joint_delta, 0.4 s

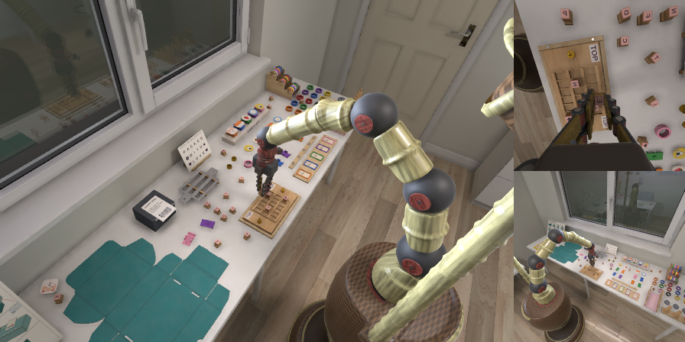R joints -7 20 28 88 -1 44 -94, 617 73 97, 0 -1 -100, 98 21 -1, 17. Torso joints 123. Base. Camera 21 688 1085, 50 -48 -72, -64 -77 7

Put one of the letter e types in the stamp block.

R477483517529506471455494
